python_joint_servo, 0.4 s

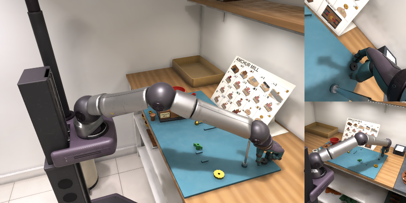R joints 40 70 20 43 14 44 -58, 716 -312 29, 0 0 -100, 97 23 0, 42, tips 15 19 124, 24 75 125, 6 75 125, -10 40 66, -21 39 59. Torso joints 687. Base. Camera 113 -862 748, 22 83 -51, 96 -28 -5
arm.servo_j([0.698, 1.223, 0.345, 0.753, 0.236, 0.765, -1.018])
arm.gripper.move(0.042)
arm.move_thumb(0.015, 0.019, 0.124)
arm.move_index(0.024, 0.075, 0.125)
arm.move_middle(0.006, 0.075, 0.125)
arm.move_ring(-0.010, 0.040, 0.066)
arm.move_little(-0.021, 0.039, 0.059)
torso.move(0.687)
base.move(0.000, 0.000, 0.000)

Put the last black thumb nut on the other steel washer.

arm.servo_j([0.700, 1.221, 0.347, 0.759, 0.237, 0.758, -1.021])
arm.gripper.move(0.026)
arm.move_thumb(0.015, 0.026, 0.124)
arm.move_index(0.024, 0.066, 0.125)
arm.move_middle(0.006, 0.066, 0.125)
